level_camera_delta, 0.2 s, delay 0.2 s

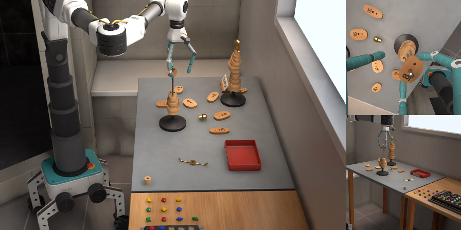R 17 1010 1912, 0 100 0, -100 0 1, 72, tips 0 -49 200, 35 18 200, -34 19 200. Base. Camera 1285, 0 54 84, 100 0 0

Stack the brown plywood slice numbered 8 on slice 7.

R499565500500500500485t500500500i476497496m524497496
